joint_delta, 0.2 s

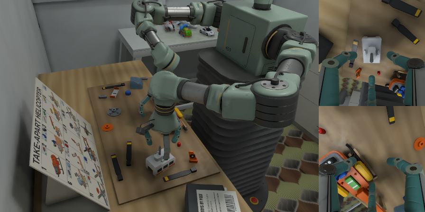R joints 96 11 -111 110 -128 84 -39, 451 1 74, 20 0 -98, 44 -89 9, 83, tips 0 -49 146, 41 24 146, -44 26 146. L joints 93 41 -102 103 -119 95 -10, 497 208 100, 0 0 -100, 73 -68 0, 79, tips 0 48 147, 41 -24 147, -41 -24 146. Torso joints 355. Base. Camera 734 745 686, -31 -75 -58, -93 37 2

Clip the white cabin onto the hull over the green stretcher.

R529510517516526518496499t500499500i501501501m502498501 L489499499498493490505501t500501500i500500500m500500500 B500500500
